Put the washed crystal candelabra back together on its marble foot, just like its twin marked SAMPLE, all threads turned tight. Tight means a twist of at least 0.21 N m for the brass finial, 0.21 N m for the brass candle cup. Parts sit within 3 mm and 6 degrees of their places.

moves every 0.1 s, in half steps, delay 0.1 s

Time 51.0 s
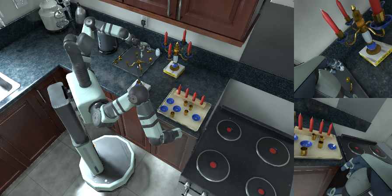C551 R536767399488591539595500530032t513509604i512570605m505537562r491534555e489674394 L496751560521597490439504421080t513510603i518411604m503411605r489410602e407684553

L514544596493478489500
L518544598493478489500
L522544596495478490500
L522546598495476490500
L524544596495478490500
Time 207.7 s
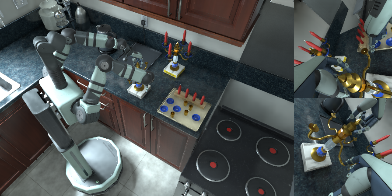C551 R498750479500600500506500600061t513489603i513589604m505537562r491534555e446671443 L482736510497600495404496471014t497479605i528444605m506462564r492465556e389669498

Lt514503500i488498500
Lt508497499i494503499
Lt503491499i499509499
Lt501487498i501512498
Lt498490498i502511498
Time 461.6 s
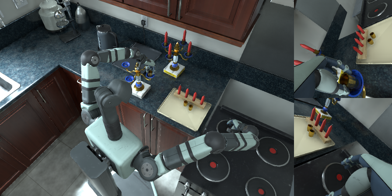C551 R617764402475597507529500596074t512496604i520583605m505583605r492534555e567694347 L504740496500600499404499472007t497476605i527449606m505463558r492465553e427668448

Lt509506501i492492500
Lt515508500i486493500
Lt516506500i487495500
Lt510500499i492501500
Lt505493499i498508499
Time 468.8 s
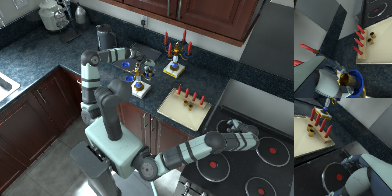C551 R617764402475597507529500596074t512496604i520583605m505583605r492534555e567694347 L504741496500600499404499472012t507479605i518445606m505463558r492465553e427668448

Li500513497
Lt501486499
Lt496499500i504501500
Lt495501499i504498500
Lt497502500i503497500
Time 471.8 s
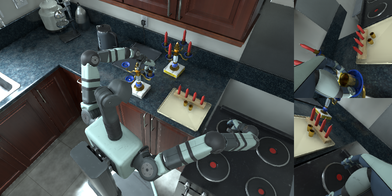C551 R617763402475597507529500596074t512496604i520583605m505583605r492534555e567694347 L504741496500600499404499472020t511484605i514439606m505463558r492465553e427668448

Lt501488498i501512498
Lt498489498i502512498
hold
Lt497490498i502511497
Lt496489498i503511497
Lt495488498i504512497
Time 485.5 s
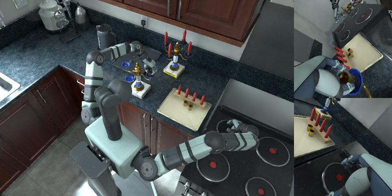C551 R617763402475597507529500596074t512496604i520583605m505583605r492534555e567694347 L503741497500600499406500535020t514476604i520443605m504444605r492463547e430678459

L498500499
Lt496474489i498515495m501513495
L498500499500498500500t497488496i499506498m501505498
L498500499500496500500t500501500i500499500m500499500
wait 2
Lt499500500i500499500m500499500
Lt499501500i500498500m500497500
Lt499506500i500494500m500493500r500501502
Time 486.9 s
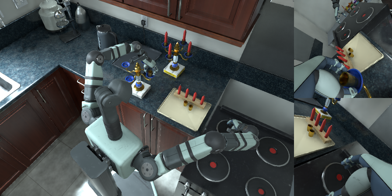C551 R617764402475597507529500596074t512496604i520583605m505583605r492534555e567694347 L503741497500600499406500534039t513486604i520435605m505435605r492466552e430678459

L498498499500494500500
L498498499500480500500r500500501
L497498497500464500500
L495498496500450500500
L495498496500442500500
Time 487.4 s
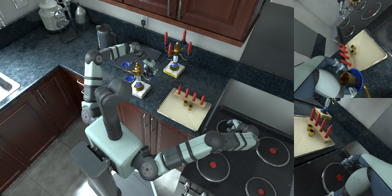C551 R617764402475597507529500596074t512496604i520583605m505583605r492534555e567694347 L503741497500600499402500520038t513486604i520435605m505435605r492466555e429675456

L497498497502440501500
L498498499502438501500
L498498499500440500500
L498498499501446498500
L497498497501460498500
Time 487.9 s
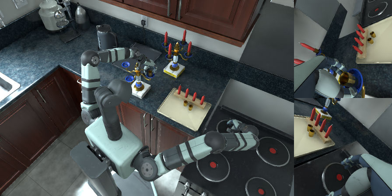C551 R617764402475597507529500596074t512496604i520583605m505583605r492534555e567694347 L503741497499600498406499466038t513486604i520435605m505435605r492466555e428667447

L497500497500476500500
L496500499500490500500
hold
hold
hold
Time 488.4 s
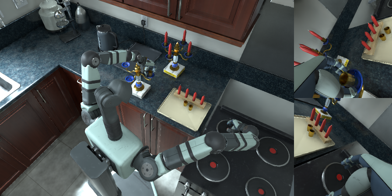C551 R617764402475597507529500596074t512496604i520583605m505583605r492534555e567694347 L503741496500600499415499447038t513486604i520435605m505435605r492466555e430665443

L498498499t500497500i500503500m500502500
Lt500494500i500507500m500506500
Lt500491500i500509500m500509500
L498500499t500490500i500506500m500511500
L498500499500504500500t500496500i500501500m500505500
L496500499500514500500t501491497i499506498m500503498r500500499
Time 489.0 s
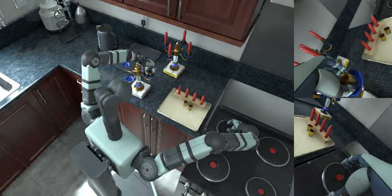C551 R617764402475597507529500596074t512496604i520583605m505583605r492534555e567694347 L504741496500600499415499448024t513479605i520442606m505443606r492466555e430665443

L496500499500522500500t502478492i499512496m500509495r500500498
L496500499500526500500t503468486i498518494m500515493r500500497
L496498499500528500500t503468486
L497498500500528500500i497519494m500516494r500500498
L498498499500528500500r500500498
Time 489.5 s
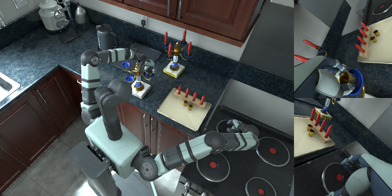C551 R617764402475597507529500596074t512496604i520583605m505583605r492534555e567694347 L503741497500600499406499467020t515476604i521443605m505444605r492466552e428667446

L498498499500526500500r500500498
L497500497500528500500t498469485m499514493r500500498
L498500496500528500500
L497500497499524502500t496470486m500513494r500499498
L498498499499518502500t495471487
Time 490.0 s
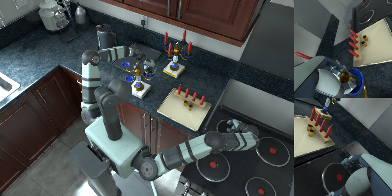C551 R617763402475597507529500596074t512496604i520583605m505583605r492534555e567694347 L503741497499600500400499490019t519476604i521443606m503446604r492466550e428670450

L498500499500514500500
L498500496500510500500t493472488m501512495r500499499
L498498496500510500500t492472488i497518494m501511495r500499499
L498498499500498500500
Lt491472488r500499499
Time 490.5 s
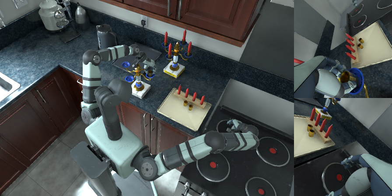C551 R617764402475597507529500596074t512496604i520583605m505583605r492534555e567694347 L503741497499600500400499500019t519476604i520443606m503446604r492465548e428672452

hold
hold
hold
L497498497500494500500t496485496i499509498m501506498
L498498496500486500500t501500500i500501500m500501500
L498498496500484500500i500499500m500499500
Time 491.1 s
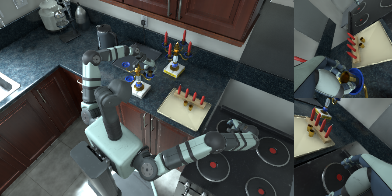C551 R617763402475597507529500596074t512496604i520583605m505583605r492534555e567694347 L503741497499600499400499495020t517477604i520443606m504446605r492464547e428671451

L498500496500488500500t500500499
Lt500500499i500499500m500499500
Li500499500m500499500
Lt500504500i500495500m500495500r500500501
Lt498508500i500493499m501490499r500501504
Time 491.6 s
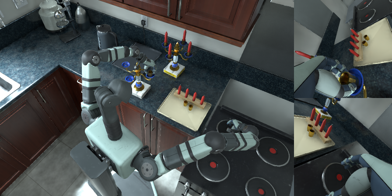C551 R617764402475597507529500596074t512496604i520583605m505583605r492534555e567694347 L503741497499600499401499486024t517479604i520441606m503444605r492464547e428670450

Lt497507501i500496500m501491500r500502505
Lt497504500m501496500r500502506
Lt497500500m501500501
L497498497500508500500r500500503
L497498497500516500500i500500499r500500502
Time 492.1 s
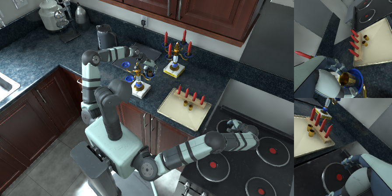C551 R617764402475597507529500596074t512496604i520583605m505583605r492534555e567694347 L503741497499600499401499486038t514486604i520435606m505435605r492466554e428670450

L497500497500520500500
L498500496500520500500
L497498497500514500500
L497498497
hold
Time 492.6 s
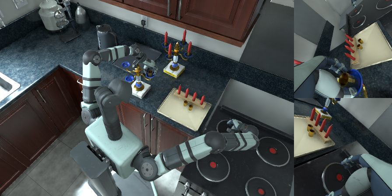C551 R617764402475597507529500596074t512496604i520583605m505583605r492534555e567694347 L503741496499600500400499501037t513486604i520435605m505435606r492466556e428671452

hold
Lt500499500i500501500m500502499
Lt500495500i500504500m500506499
Lt500492500i500508500m500509500
Lt500490500i500510500m500510500
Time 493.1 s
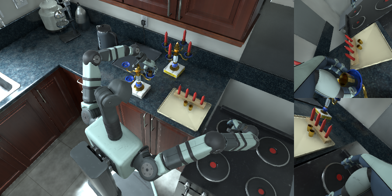C551 R617763402475597507529500596074t512496604i520583605m505583605r492534555e567694347 L503741496499600499400499502032t513483604i520438605m505439605r492466556e428671452

Lt500498500i499501500m500501500
Lt501488497i499503499m500505497r500500498
Lt502476491i498508497m500510495
Lt502482494i499507498m500508497r500500497
Lt501483494i499507498m500509496
Lt501482494i499508498m500510496r500500498
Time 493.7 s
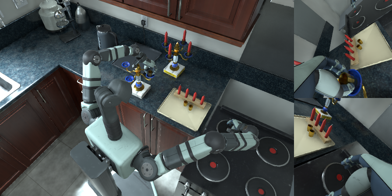C551 R617763402475597507529500596074t512496604i520583605m505583605r492534555e567694347 L503741496499600499400499502021t513476604i520443605m505442605r492466553e428671452

Lt501479492i499511497m500514495r500500498
L497498500500510500500r500500498
L497498500500522500500m499513496r500500498
L497498500500526500500
L497498500500526500500t500477491m500513495r500500498
L497498500500528500500t499474489i498512496m500514494r500499498
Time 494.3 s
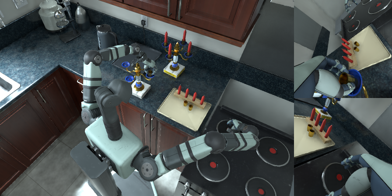C551 R617764402475597507529500596074t512496604i520583605m505583605r492534555e567694347 L503741496499600500401499514020t515477604i520444604m504443605r492466550e429673454

L498498499500528500500t498471487i498514495m500516493
L498498499500526500500t497470486i498515495
L498498499500526500500m501516493r500499499
L498498499500528500500t494470486
L498498499500528500500
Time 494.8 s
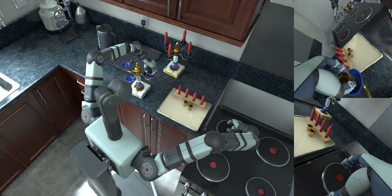C551 R617764402475597507529500596074t512496604i520583605m505583605r492534555e567694347 L503741497499600500407499537019t520476603i520444604m504444605r492465548e431678459

L498498496498522499500
L497498495500514500500t493470486
L497498495500510500500
L498498496500500500500t492470486m500514493
hold
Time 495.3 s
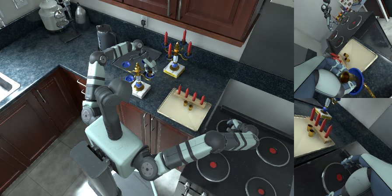C551 R617764402475597507529500596074t512496604i520583605m505583605r492534555e567693347 L503741497499600500414499551019t519476604i520443605m504445605r492464547e433681462

Lt491470486
hold
hold
L498498496500492500500t496472489i498515496m501514494
L498498496500484500500t496487496i499507498m501506497
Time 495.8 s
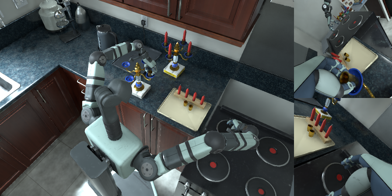C551 R617763402475597507529500596074t512496604i520583605m505583605r492534555e567694347 L503741497500600500413500549019t516476604i520443605m503445605r492464547e433681461

L498498496500488500500t501500500i500499500m500499500
hold
Lt501500499i500499500m500499500
Lt500500499i500499500m500499500
Lt500501500i500498500m500498500
Lt499505500i500494500m500494500r500501501
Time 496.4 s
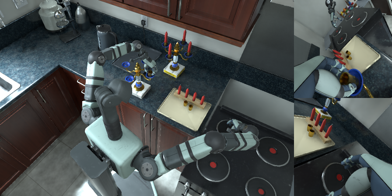C551 R617764402475597507529500596074t512496604i520583605m505583605r492534555e567694347 L503741497500600500409500543025t517479604i520441605m503443605r492464547e432679460

Lt497508500i500494500m501493500r500501504
Lt497506500m502495500r500502505
L496496499t497502500i500499500m502498500r500501505
L497486497t498503500i500497500m501496500r500501504
L498470499t499506500i500493500m500493500r500500503
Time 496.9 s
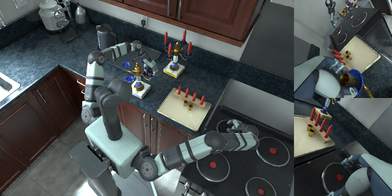C551 R617764402475597507529500596074t512496604i520583605m505583605r492534555e567694347 L503740497499600500410500543038t513486604i520435605m505436605r492466553e431679460

L497452500500496500500t500507500m500493500
L496444505500492500500
L493460515500480500500r500500501
L491484524500468500500
L489496530501462498500
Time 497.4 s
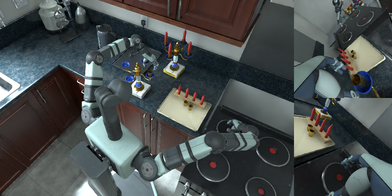C551 R617764402475597507529500596074t512496604i520583605m505583605r492534555e567694347 L503730499499600500406499533052t513493604i520428605m505428605r492466555e430677458

L489498530501460498500
L489496530500460500500
L490496528500460500500
L492498529502460501500
L492498529503460500500
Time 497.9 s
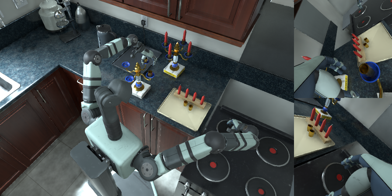C551 R617763402475597507529500596074t512496604i520583605m505583605r492534555e567694347 L501730507500600500400500497052t513493604i520428605m505428605r492466556e428674455

L490498528501462498500
L489496530500460500500
L489496530500460500500
L490496531501460498500
L492496529501462498500
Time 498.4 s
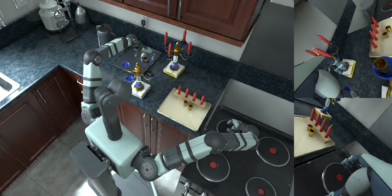C551 R617764402475597507529500596074t512496604i520583605m505583605r492534555e567694347 L499729515500600500408500461052t513493604i520428605m505428605r492466556e429671452

L490496528502462501500
L490498528502460501500
L492498529500460500500
L492496529500460500500
L490496528501462498500
